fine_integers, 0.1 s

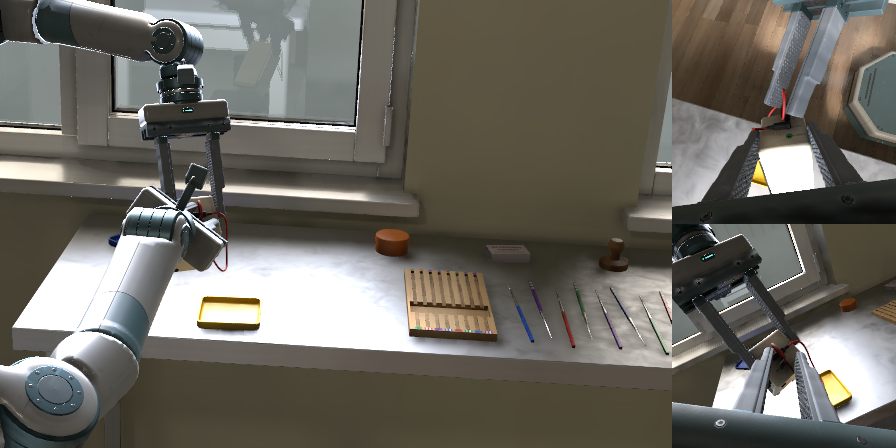R 543 419 207, 9 96 -25, 83 -21 -51, 28. L 532 462 200, 20 -40 -90, -91 -42 -2, 60. Camera 747 -1119 786, 0 94 -35, 100 2 6
54260,41929,20663,-16973,-8430,-7691,2832,53178,46231,20026,23971,-15439,5726,5961

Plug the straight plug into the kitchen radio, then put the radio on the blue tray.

53865,38495,21527,-16960,-8429,-7682,2832,53217,46306,20190,24022,-15476,5638,4961
